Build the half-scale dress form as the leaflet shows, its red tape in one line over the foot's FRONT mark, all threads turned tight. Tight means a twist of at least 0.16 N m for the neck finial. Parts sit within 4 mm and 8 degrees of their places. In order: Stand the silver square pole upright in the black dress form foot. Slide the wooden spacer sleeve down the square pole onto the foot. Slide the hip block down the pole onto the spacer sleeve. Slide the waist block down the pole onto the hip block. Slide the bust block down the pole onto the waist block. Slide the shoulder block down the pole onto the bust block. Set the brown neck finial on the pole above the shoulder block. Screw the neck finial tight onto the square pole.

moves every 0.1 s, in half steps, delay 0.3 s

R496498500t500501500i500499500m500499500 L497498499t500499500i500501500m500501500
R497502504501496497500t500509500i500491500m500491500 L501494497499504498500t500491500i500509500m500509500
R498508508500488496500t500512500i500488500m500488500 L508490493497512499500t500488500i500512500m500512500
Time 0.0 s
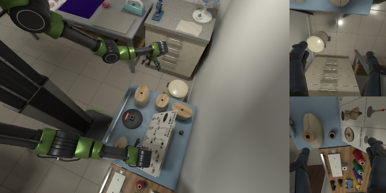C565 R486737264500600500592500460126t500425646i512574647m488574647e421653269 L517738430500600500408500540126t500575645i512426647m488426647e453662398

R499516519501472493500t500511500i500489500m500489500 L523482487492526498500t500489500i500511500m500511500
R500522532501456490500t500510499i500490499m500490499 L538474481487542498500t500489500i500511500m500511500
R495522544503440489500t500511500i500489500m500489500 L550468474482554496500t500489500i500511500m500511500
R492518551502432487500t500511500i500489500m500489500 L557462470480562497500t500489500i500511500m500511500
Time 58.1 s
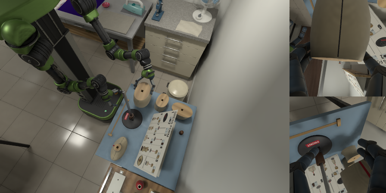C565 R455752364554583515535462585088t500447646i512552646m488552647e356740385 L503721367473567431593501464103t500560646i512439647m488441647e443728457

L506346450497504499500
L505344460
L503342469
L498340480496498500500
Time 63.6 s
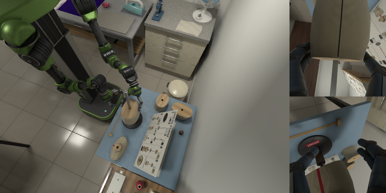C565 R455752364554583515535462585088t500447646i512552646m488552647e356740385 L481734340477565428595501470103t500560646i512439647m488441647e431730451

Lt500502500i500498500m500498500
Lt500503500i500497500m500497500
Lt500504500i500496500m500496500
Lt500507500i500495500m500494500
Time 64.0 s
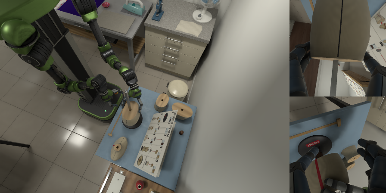C565 R455752364554583515535462585088t500447646i512552646m488552647e356740385 L481741340477565427595500470105t500561645i512438647m488440647e430731453

Lt500505500
hold
L498498501
hold
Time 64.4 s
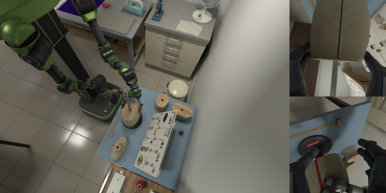C565 R455752364554583515535462585088t500447646i512552646m488552647e356740385 L481741340477565427595500470115t500567645i512434646m488435647e430731453

hold
hold
L498498501
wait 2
L501490506t500505500i500495500m500494500
L503478514
L508458530
L512444546t500496500i500506500m500505500
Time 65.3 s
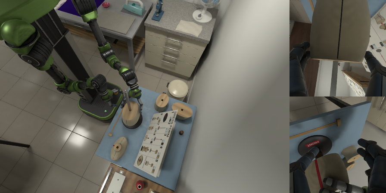C565 R455752364554583515535462585088t500447646i512552646m488552647e356740385 L481741340477565428595500470121t500570645i512431646m488432647e430731453

L519446563500494500500t500488500i500513500m500512500
L527460577501488502500
L536492592503478505500t500497501i500501501m500501500
L543524604505470509500t500488502i500508502m500508502
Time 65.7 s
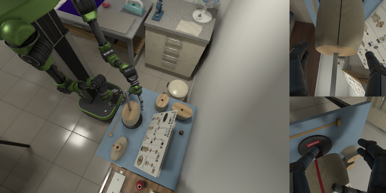C565 R455752364554583515535462585088t500447646i512552646m488552647e356740385 L483735345477565427595500470125t500572646i512430647m488430647e430731454

L549550615506464510500t500497500i500503500m500501500
R501498502t500496500i500504500m500504500 L552562620506460510500t500488501i500511501m500509501
R511494512500494500500t500492500i500507500m500507500 L553568622506458510500t500482501i500515501m500514501
R529490523501484502500i500507500m500507500 L551568623505456509500t500501499i500499499m500498499
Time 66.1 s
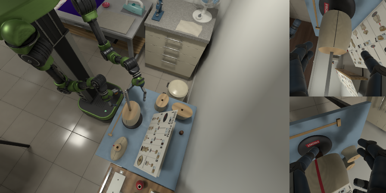C565 R455752364554583515535462585088t500447646i512552646m488552647e356740385 L490734360485565426598504483104t500560647i512440648m488438648e429734460

R557482544501470502500 L549570624507456508500t500510498i500492498m500495498
R585474560500456504500 L549568624507454508500t500514498i500489498
R608468570500444504500 L549568624508454509500
R623466568498436505500 L546568623506454510500
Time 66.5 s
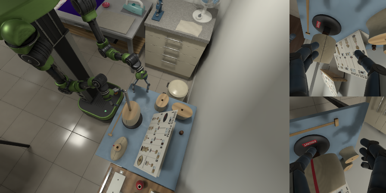C565 R457751366552583518531462587101t500440646i512559647m488558647e358740385 L499745380499567426599510508087t500551647i512448648m488446648e422738471

R635470548494432506500 L543564618505458509500
R644478522490430503500 L539560609507460508500
R647490493485430502500 L529546587506468506500
R648500469481430499500 L519532563505476504500
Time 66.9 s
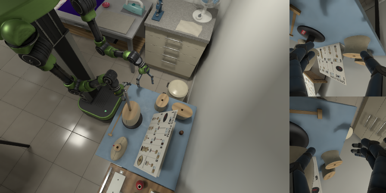C565 R476747377541585533503463593103t500439646i512559647m488559647e377739383 L508757401514570430593515534105t500561646i512440647m488440646e416740479

R647508456475430496500 L511516535
R643514449473432492500 L504506516
R635518447471432489500
R626522447470434487500
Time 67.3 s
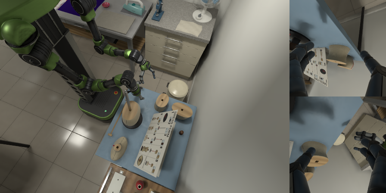C565 R500746376524589539465470589103t500439646i512560647m488559647e402732380 L514765416523572435585517550105t500561646i512440647m488439646e411740483

R616522449471436484500
R602522454472442483500
R580518462478454485500
R555514471482468489500
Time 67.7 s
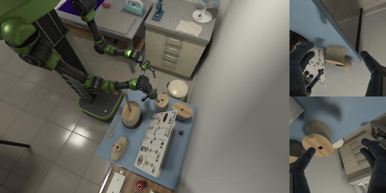C565 R523749368513594532431485571103t500439646i512560647m488559647e420720376 L514766417524573436584517551105t500561646i512440647m488439646e411740483

R529508482489482492500
hold
hold
hold
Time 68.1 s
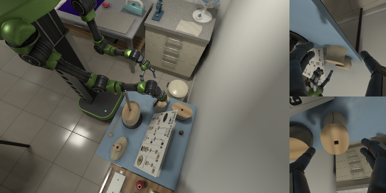C565 R537752361512597523415498552103t500439646i512560647m488560647e430711373 L514766417524573436584517551105t500561646i512440647m488439646e411740483

hold
hold
R499508503
R500522504
R500544509
